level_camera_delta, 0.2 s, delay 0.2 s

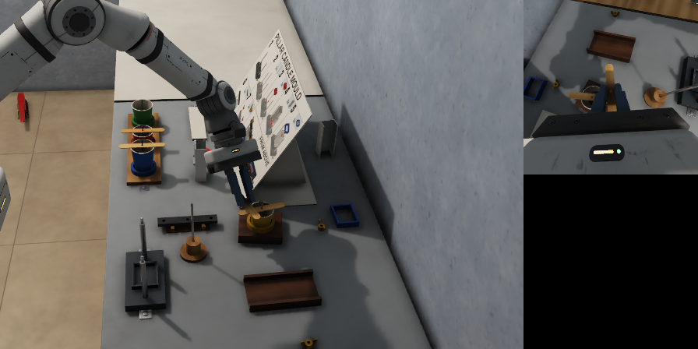R 18 905 1054, 33 76 -56, -86 0 -50, 15. Base. Camera 1821, 4 62 78, 100 -6 0

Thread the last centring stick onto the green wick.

R438488583501470501485 B500500500
